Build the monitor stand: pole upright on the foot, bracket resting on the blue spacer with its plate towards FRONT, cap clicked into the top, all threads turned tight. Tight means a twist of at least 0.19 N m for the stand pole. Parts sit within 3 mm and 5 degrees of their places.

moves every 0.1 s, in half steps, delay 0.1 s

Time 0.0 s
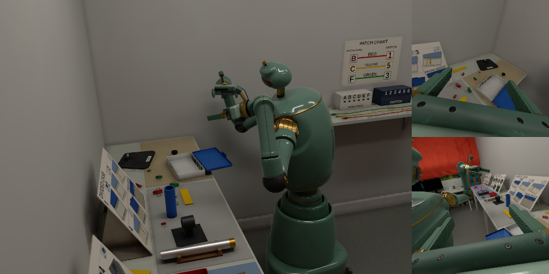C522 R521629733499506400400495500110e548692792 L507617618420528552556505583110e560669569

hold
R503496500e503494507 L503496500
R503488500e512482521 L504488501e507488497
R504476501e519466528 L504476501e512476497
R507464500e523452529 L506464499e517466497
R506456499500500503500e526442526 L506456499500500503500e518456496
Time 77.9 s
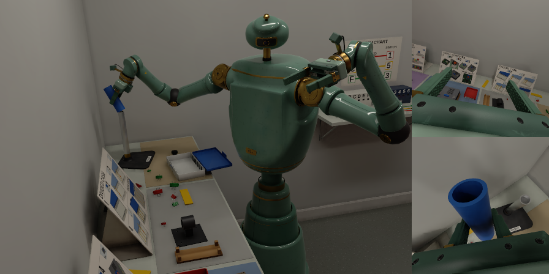C522 R382619694444582512522501598041e457625716 L562562508410528467467505594110e648608532

R474508612508522513500e516532495
R477512604506520512500e515530496
R479514594506518512500e513528492
R484518570506514509500
R491520543504508505500
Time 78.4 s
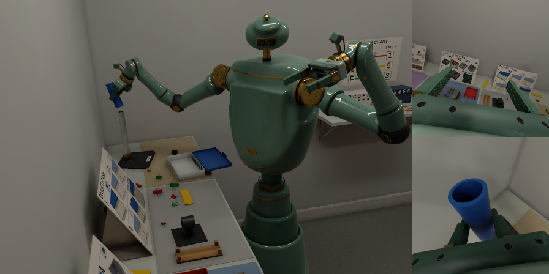C522 R377621719439576524536500593041e460631715 L562562508410528467467505594110e648608532

R498514520502504504500
hold
hold
hold
R500512500501500498500
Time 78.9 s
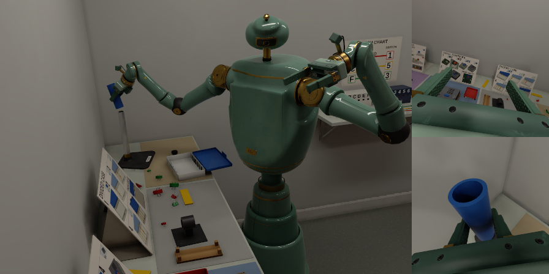C522 R375624725438573528540499592041e461634713 L562562508410528467467505594110e648608532

R500522497
R501526498
R504522498
R507514497
R511506495
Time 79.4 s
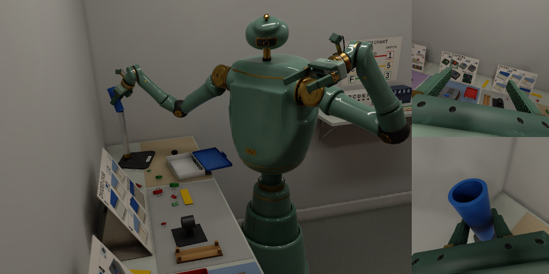C522 R376629725438574528540498592041e463637712 L562562508410529467467505594110e648608532

R514502495503500507500
R515502493505500514500
R516502492509500521500
R516500492510500527500
R512502494510500524500
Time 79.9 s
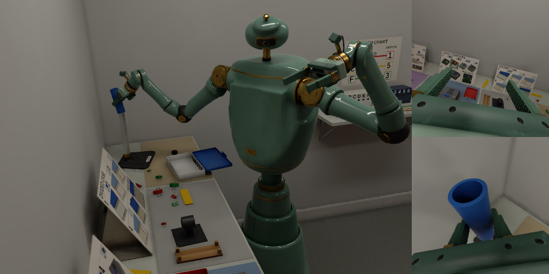C522 R378630724429562532540498592041e470648706 L562562508410529467467505594110e648608532

R508502496508500520500
R507500497505500514500
R503500500
hold
hold
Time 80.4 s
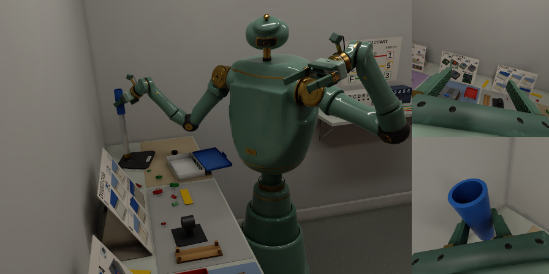C522 R380630723422551535540499591041e475653702 L562562508410529467467505594110e648608532

R500514500e508504503
R500534500498500499500
R500558500
R500576500498500499500
R503588500
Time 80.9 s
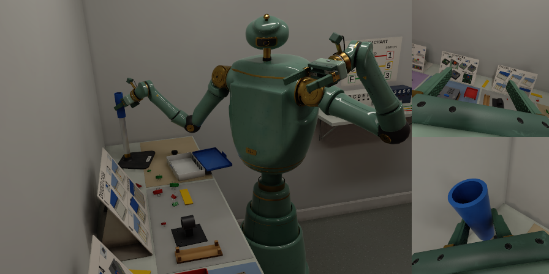C522 R379639723422552535540499591041e480657699 L562562508410528467467505594110e648608532

R503596500
R503600500
R503598500
R503598500
R503598500
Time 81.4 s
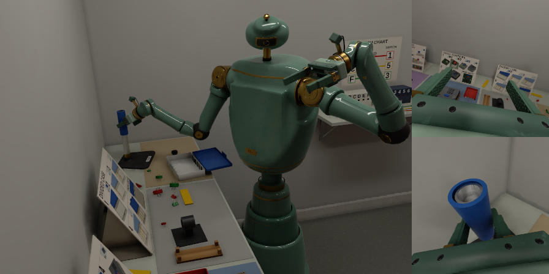C522 R380665723422552535541500591041e490664692 L562562508410529467467505594110e648608532

R503598500
R503594500
R501578498
R501560498
R501540498
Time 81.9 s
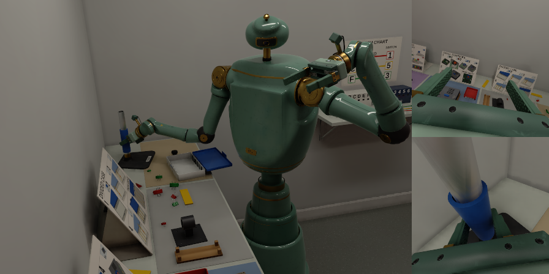C522 R380688723422552535541500591041e494666688 L562562508410528467467505594110e648608532

R500522500501500498518
R500508500
hold
hold
hold
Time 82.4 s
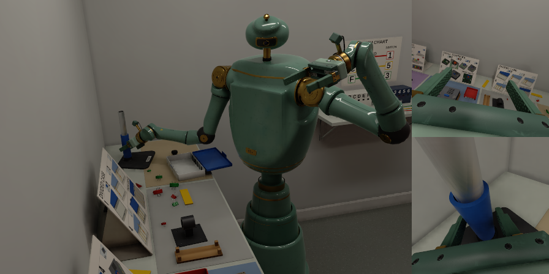C522 R380693723422552535541499591059e494666688 L562562508410528467467505594110e648608532

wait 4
R499500502
hold
hold
hold
R516490495
R532478486
R547464480
R555450478
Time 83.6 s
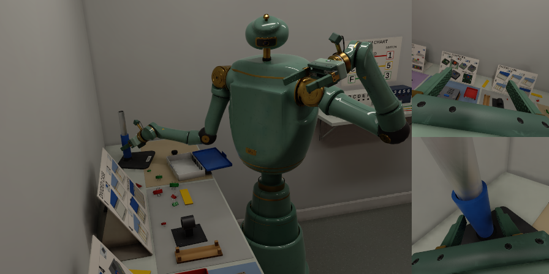C522 R385690721422552535541499591059e499667687 L562562508410529467467505594110e648608532

R557434479
R554420483
R553408484
R554402487
R554398487
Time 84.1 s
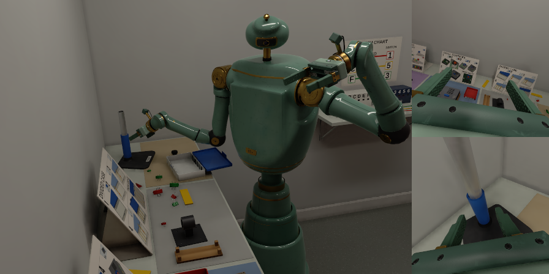C522 R398673717422552535541499591059e508669687 L562562508410529467467505594110e648608532

R549402486
R543416489
R532436493
R517464497
R506486499
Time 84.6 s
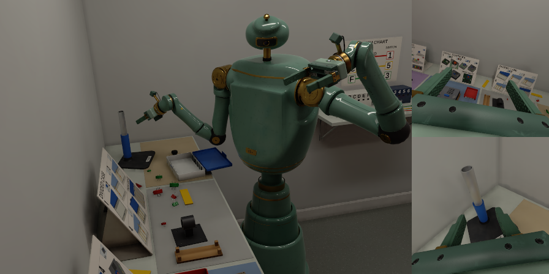C522 R410649714422552535541499591059e507669691 L562562508410528467467505594110e648608532

hold
hold
hold
R497502493500498500500
R492510474502490497500
R483522446504480491500e495500484
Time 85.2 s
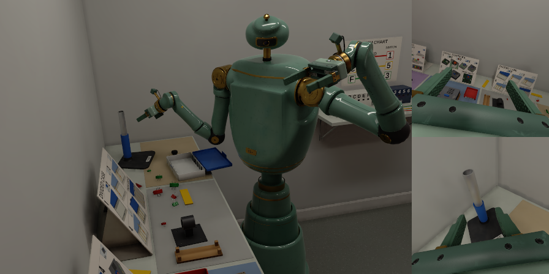C522 R410648713422552535540499592059e506669691 L562562508410528467467505594110e648608532

R476532414507470483500e489500475
R472542381511458481500e486500468
R475546351515446479500e485500462
R481548321518434478500e483498456
R494544293522424479500e481494452
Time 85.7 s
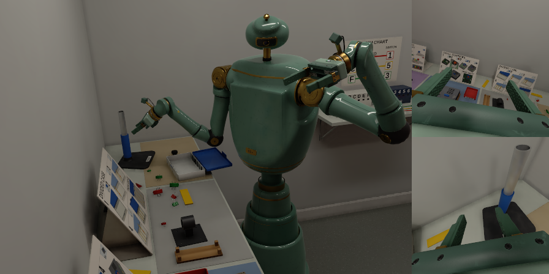C522 R403659683423563512503485599059e502668682 L562562508410529467467505594110e648608532

R512542272527414483500e480492446
R534536258534404487500e479490440
R559528247537396493500e478486438
R585520248540392499500e480482436
R608514262541388508500e481480437
